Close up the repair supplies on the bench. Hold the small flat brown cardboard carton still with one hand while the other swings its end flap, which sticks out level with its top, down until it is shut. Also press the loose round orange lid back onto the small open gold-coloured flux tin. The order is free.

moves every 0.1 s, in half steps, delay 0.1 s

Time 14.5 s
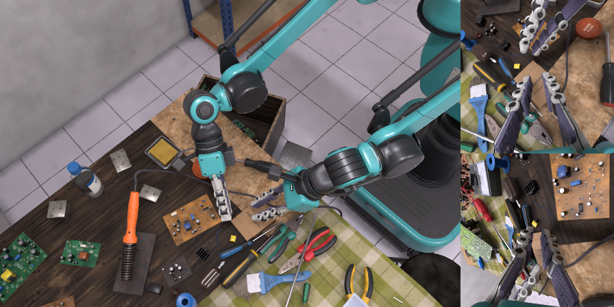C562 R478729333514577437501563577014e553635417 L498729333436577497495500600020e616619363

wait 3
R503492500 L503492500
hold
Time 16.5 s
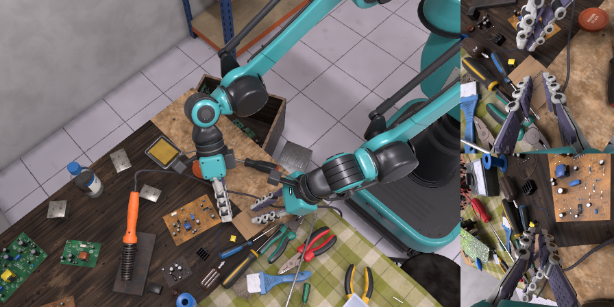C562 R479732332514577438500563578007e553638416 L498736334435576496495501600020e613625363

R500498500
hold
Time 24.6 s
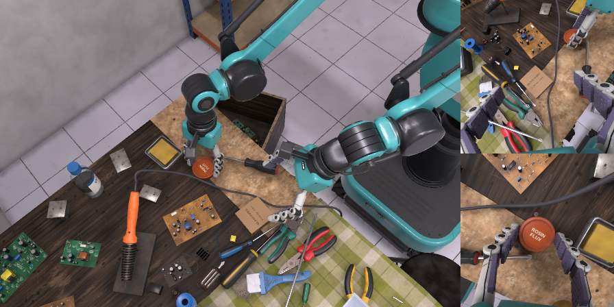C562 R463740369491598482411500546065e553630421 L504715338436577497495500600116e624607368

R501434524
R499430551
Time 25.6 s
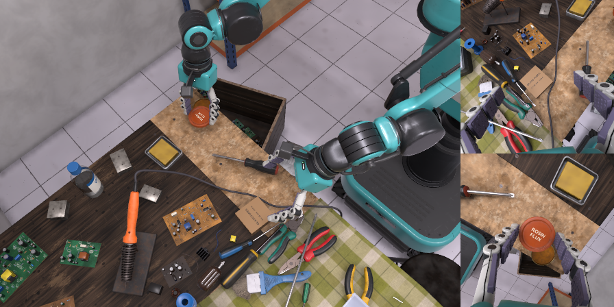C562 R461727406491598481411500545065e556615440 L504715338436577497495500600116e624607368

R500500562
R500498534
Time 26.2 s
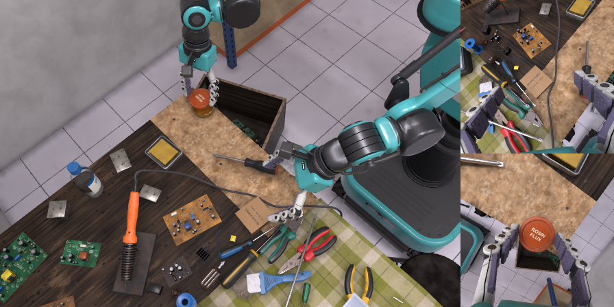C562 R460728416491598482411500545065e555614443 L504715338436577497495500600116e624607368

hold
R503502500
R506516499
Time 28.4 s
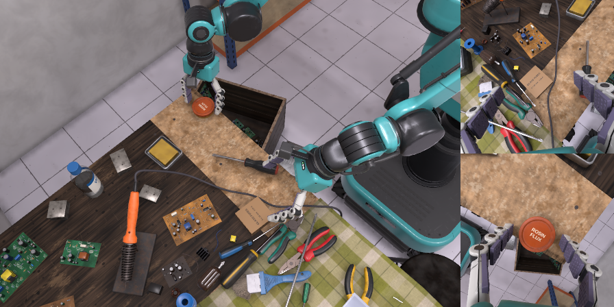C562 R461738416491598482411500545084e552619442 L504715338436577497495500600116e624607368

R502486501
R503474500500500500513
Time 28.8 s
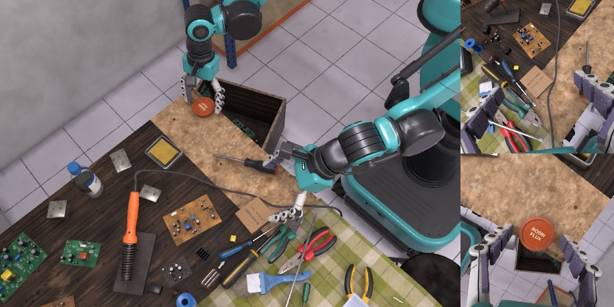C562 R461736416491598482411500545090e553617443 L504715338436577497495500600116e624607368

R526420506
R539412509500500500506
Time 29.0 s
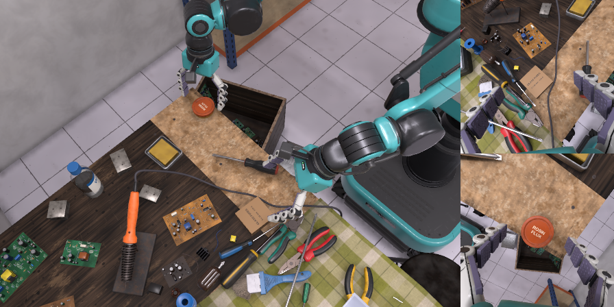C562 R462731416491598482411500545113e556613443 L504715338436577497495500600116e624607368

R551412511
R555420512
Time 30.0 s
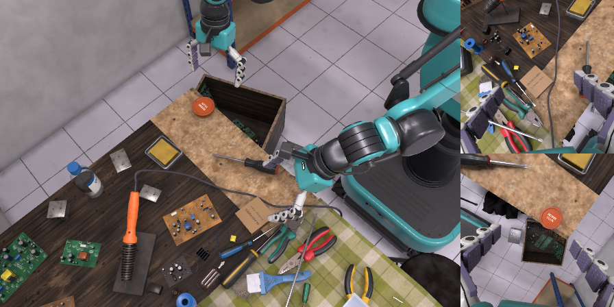C562 R473713418491598482411500545115e568599445 L504715338436577497495500600116e624607368

hold
hold
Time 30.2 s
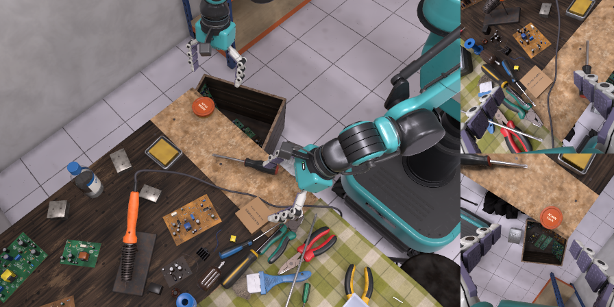C562 R473713418491598482411500545115e568599445 L504715338436577497495500600116e624607368

hold
hold
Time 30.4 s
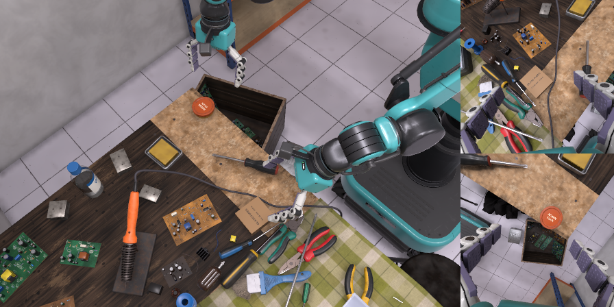C562 R473713418491598482411500545115e568599445 L504715338436577497495500600116e624607368

hold
hold
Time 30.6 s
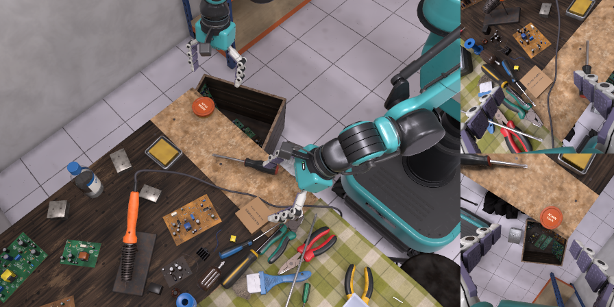C562 R473713418491598482411500545115e568599445 L504715338436577497495500600116e624607368

done
